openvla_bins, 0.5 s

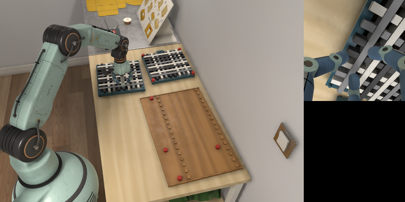R -151 -95 1494, 2 70 72, -12 -71 69, 37, tips 0 -18 147, 27 15 147, -26 15 147. Base. Camera 1073, 0 -69 -72

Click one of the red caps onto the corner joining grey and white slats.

195 162 83 131 172 165 48 128 128 128 123 126 128 131 126 128 128 128 128
